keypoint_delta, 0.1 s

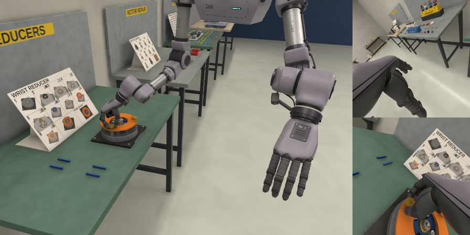R -292 596 1057, 1 100 -1, -100 1 3, 21, tips 14 29 125, 22 64 126, 5 65 125, -12 41 57, -27 39 52. L 251 392 474, 0 100 0, 57 0 82, 96, tips 15 12 123, 26 -105 124, 5 -106 125, -16 -106 122, -40 -102 103. Base. Camera 692, 1 46 89, 100 -3 0

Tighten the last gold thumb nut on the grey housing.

R500500498480500492516500516t501509498i499495499m500497499r500501499l500501499 L500500500 B500500500
